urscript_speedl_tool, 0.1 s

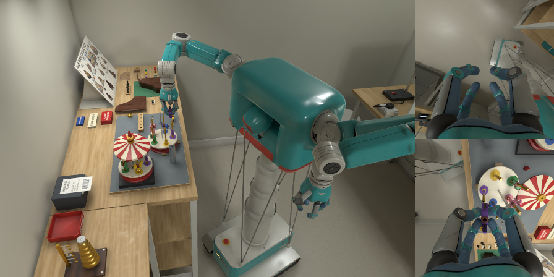R -158 807 1132, 0 100 0, -82 0 57, 16, tips 0 -15 123, 15 0 123, 0 15 123, -15 0 122. L 321 755 562, 0 100 1, -100 0 6, 30, tips 0 22 123, 22 0 123, 0 -21 123, -22 0 123. Base. Camera 1010, 1 65 76, 100 -2 0

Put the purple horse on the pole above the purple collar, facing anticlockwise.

speedl(in_tool([0.014, -0.023, 0.081, 0.00, 0.00, 0.00]), a=5) # right
rq_move(252) # right
set_thumb([0.000, 0.000, 0.000]) # right
set_index([0.000, 0.000, 0.000]) # right
set_middle([0.000, 0.000, 0.000]) # right
set_ring([0.000, 0.000, 0.000]) # right
speedl(in_tool([0.000, 0.000, 0.000, 0.00, 0.00, 0.00]), a=5) # left
rq_move(194) # left
set_thumb([0.000, 0.000, 0.000]) # left
set_index([0.000, 0.000, 0.000]) # left
set_middle([0.000, 0.000, 0.000]) # left
set_ring([0.000, 0.000, 0.000]) # left
set_base([0.000, 0.000, 0.00])
